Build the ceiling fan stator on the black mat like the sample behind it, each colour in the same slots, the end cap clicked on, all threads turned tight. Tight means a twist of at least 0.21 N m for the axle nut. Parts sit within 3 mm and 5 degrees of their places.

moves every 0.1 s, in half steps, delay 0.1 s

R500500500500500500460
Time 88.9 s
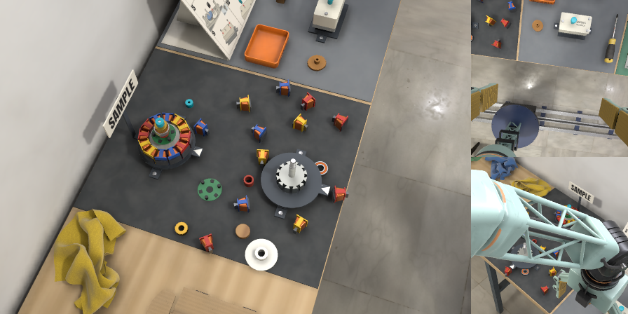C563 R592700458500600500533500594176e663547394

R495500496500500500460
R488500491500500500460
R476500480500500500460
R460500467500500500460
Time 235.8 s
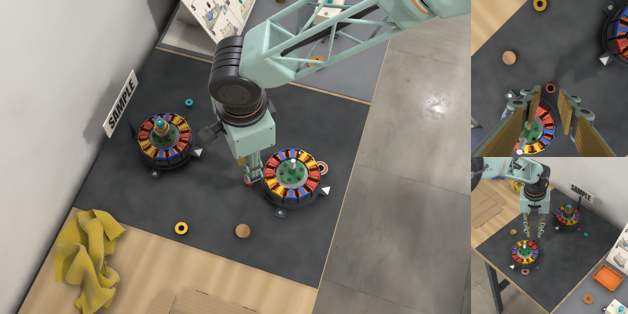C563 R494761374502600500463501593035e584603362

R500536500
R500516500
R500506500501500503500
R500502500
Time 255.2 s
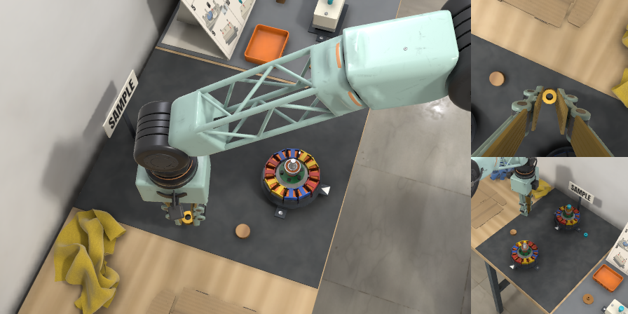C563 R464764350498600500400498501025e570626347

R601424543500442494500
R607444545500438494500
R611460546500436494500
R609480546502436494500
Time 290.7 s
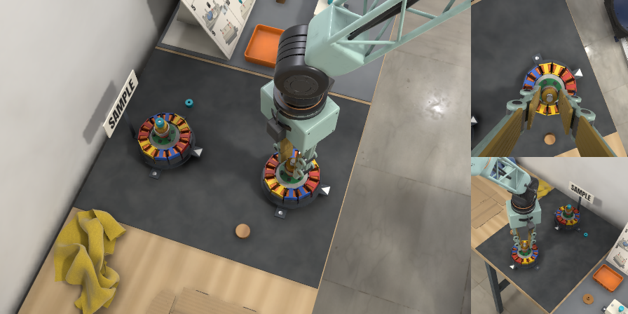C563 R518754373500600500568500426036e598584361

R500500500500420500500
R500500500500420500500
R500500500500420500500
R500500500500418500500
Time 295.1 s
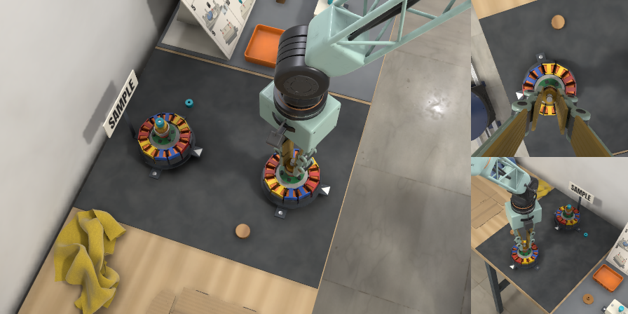C563 R518754373500600500434500575025e598584361

R500500500500582500500
R500500500500582500500
R500500500500582500500
R500500500500582500500
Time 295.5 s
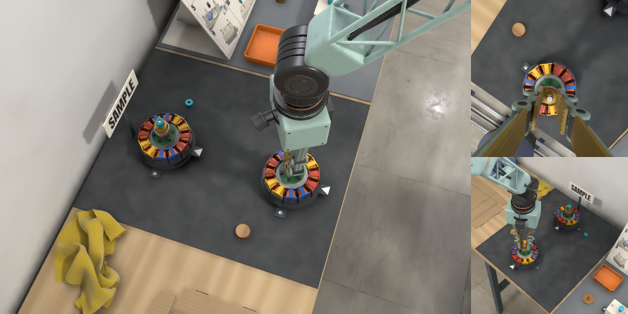C563 R518754373500600500490500600025e598584361

R500500500500582500500
R500500500500582500500
R500500500500582500500
R500500500500580500500
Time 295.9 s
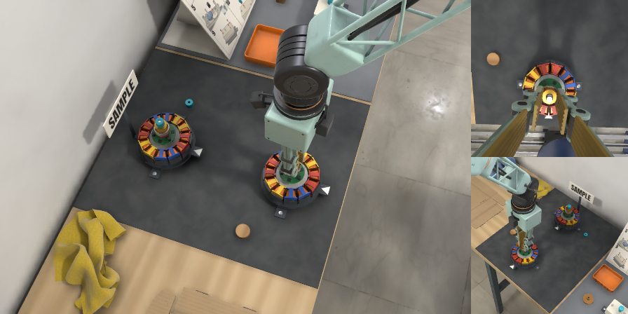C563 R518754373500600500550500586025e598584361

R500500500500582500500
R500500500500582500500
R500500500500582500500
R500500500500582500500
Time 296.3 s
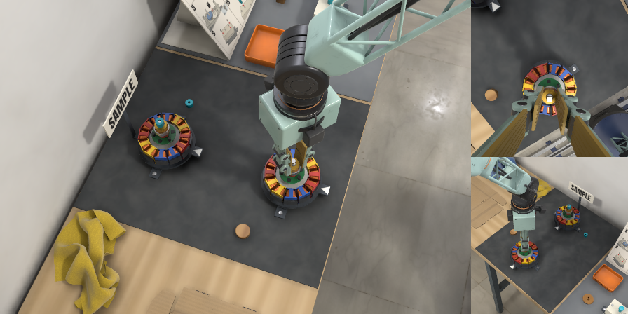C563 R518754373500600500591500541025e598584361

R500500500500582500500
R500500500500584500500
R500500500500584500500
R500500500500584500500
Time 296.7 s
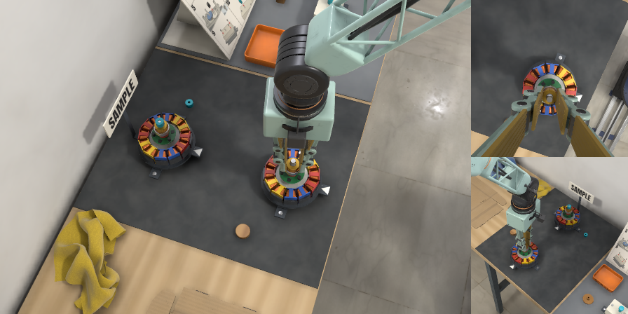C563 R518754373500600500598500482026e598584361

R500500500500578500500
R500500500500548500500
R500500500500518500500
hold
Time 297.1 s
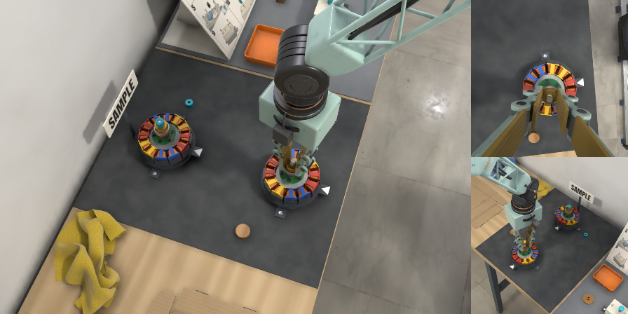C563 R518754373500600500581500441026e598584361

hold
R500500500500528500500
R500500500500552500500
R500500500500540500500
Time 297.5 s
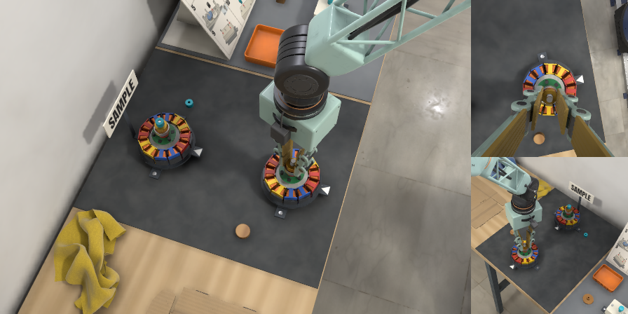C563 R518755373500600500571500430026e598584361

hold
hold
R498500499500504500500
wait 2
R500500500500532500500
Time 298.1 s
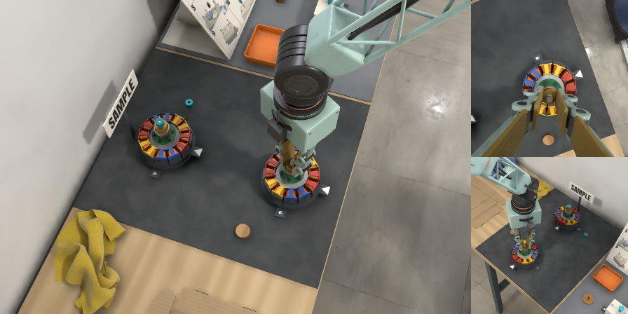C563 R518755373500600500564500423025e598584361

R500500500500556500500
R500500500500544500500
hold
hold
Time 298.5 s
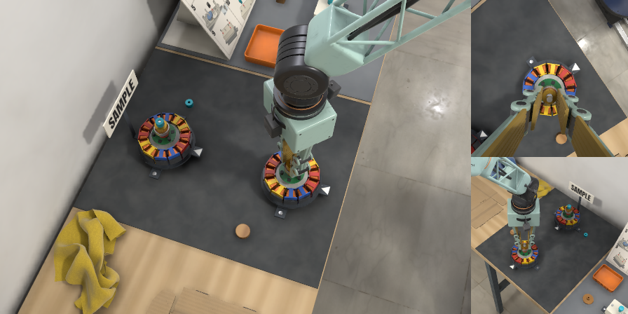C563 R518755373500600500542500409027e598584361

hold
R500500500500502500510
hold
hold
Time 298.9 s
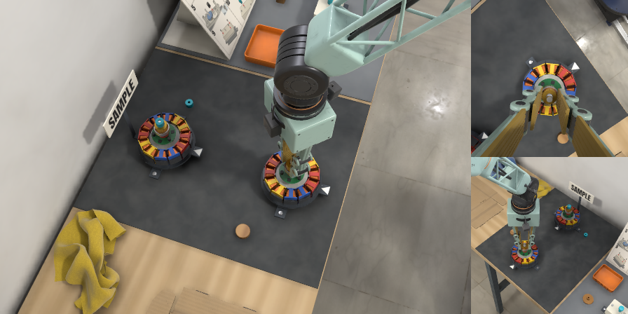C563 R518755373500600500541500409034e598584361

hold
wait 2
R500490500500500500494
R500480500
R500466500
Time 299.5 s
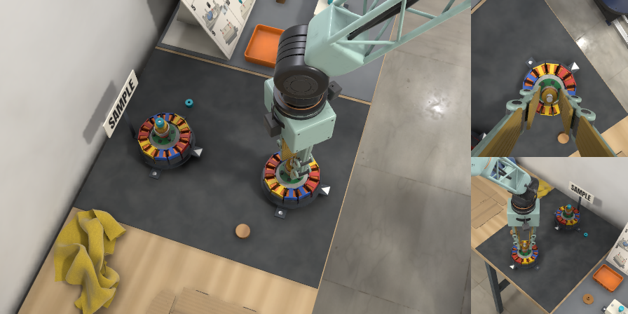C563 R518754373500600500540500409037e598584361

R499462502
R496470505
R487484510
R471496525
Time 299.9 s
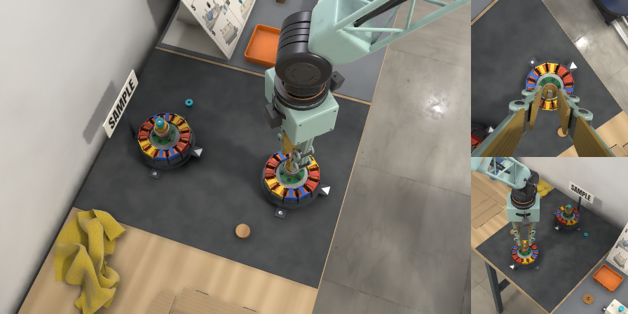C563 R518747374500600500541500409031e602580361

R456500540
R436502558
R425502569
R418502575
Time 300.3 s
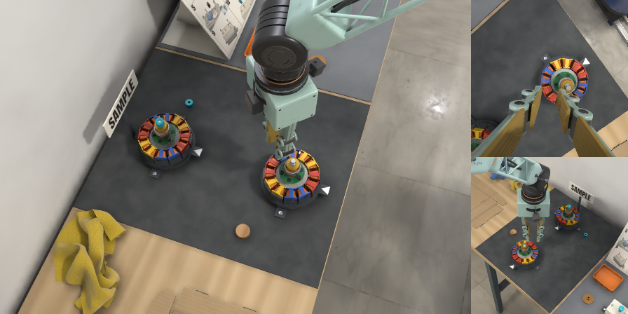C563 R508746382501600500541499409031e597586366

R418502577
R417506579
R415514578
R415530578
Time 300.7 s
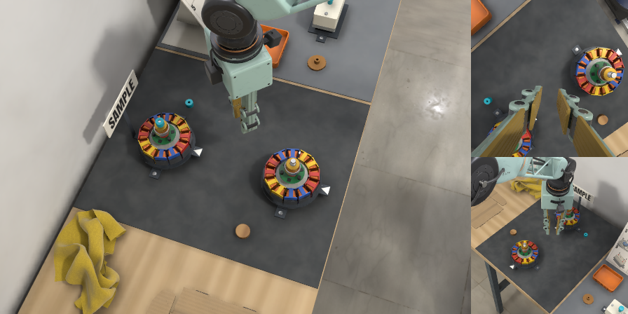C563 R491746398502600499540498409031e588601375

R416546576
R422560570
R429568564
R436568558
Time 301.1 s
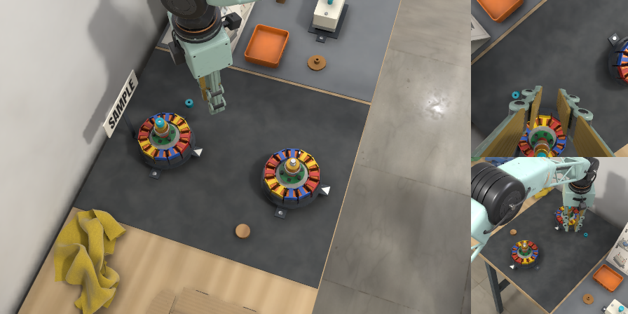C563 R473754414503600499540498409031e576626385

R442566552
R450558545
R463544535
R474530522
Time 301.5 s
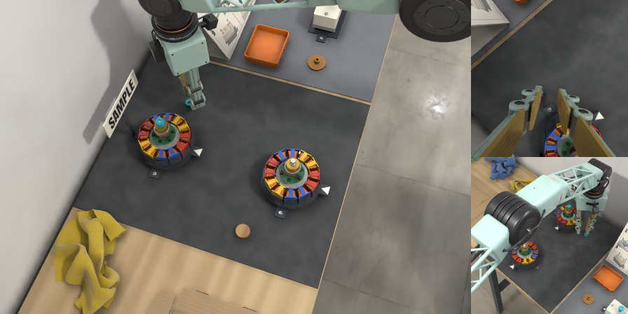C563 R461767425502600499540498409031e569654391

R486512509
hold
hold
hold
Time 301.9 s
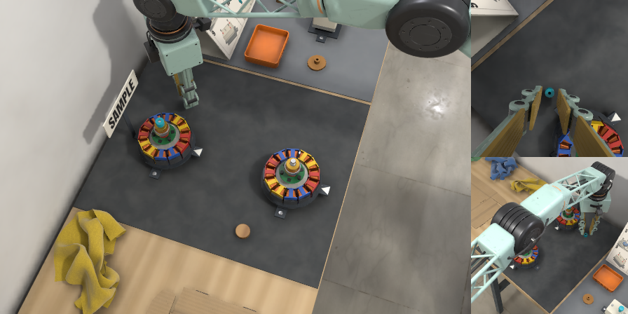C563 R458771428501600499540499409031e567662393

hold
R500500500
R498500499
hold
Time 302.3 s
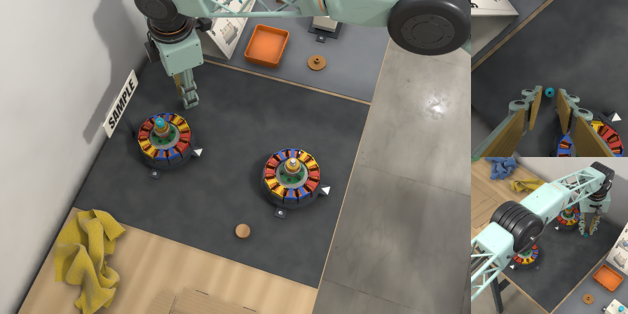C563 R458771428500600500540500409031e567661392

hold
hold
R500510500
R502518501
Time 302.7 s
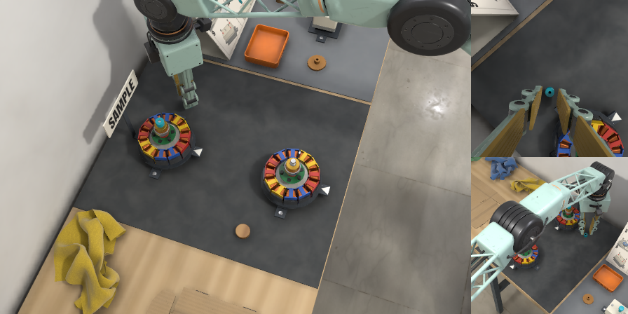C563 R458771428500600500540500409031e567661392

R502526501
R500524500
R500518500
R500512500
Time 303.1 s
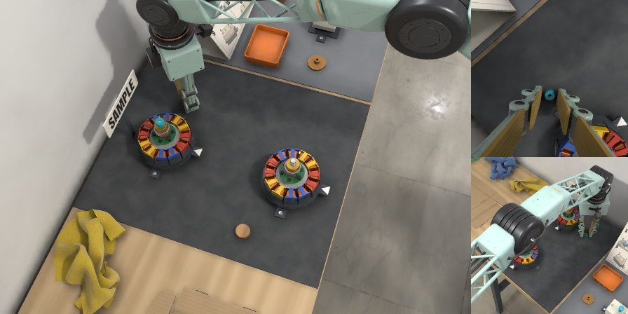C563 R458776428500600500540500409031e567664393

hold
hold
hold
hold
